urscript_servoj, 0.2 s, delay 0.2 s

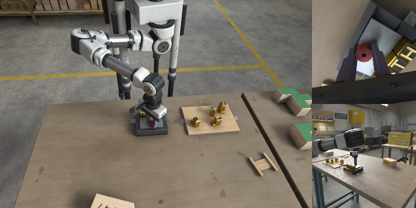R joints 91 103 -87 129 -79 84 101, 576 -160 919, 0 0 -100, -89 -45 0, 25. Torso joints 612. Base. Camera 1070 -355 1623, -62 26 -74, 36 93 3
servoj([1.5825, 1.7902, -1.5253, 2.2454, -1.3734, 1.4724, 1.7574])
rq_move(196)
set_torso([0.612])
set_base([0.000, 0.000, 0.0000])

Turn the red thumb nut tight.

servoj([1.5849, 1.8329, -1.5454, 2.2499, -1.3584, 1.4287, 2.2441])
rq_move(254)
set_base([0.000, 0.000, 0.0001])
